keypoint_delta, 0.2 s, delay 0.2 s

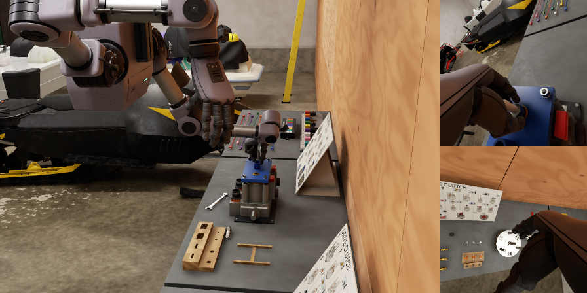R -36 301 1007, -35 89 29, 61 46 -65, 96, tips 15 -12 123, 26 105 124, 5 106 125, -16 106 122, -40 102 103. L 143 758 1966, 1 100 -1, 53 -1 -85, 22, tips 15 -29 124, 22 -67 125, 5 -66 125, -11 -40 66, -27 -38 59. Base. Camera 1753, -1 33 94, 100 2 0

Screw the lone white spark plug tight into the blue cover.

R500500500t500500500 L500499500496500504504500498t500500500i500504500m500502500r500500500l500500500 B500500500
